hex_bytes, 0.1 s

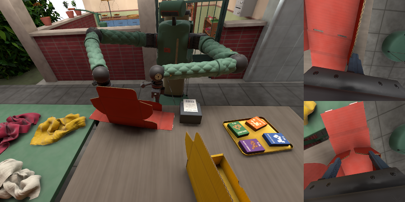R -290 550 663, 1 100 1, 23 -1 97, 85. L 1 573 684, -2 100 -1, 23 2 97, 0. Base. Camera 635, -4 63 77, 100 6 0

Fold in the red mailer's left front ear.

80080080080080080034E81E75E7FF800800800FFF801803803
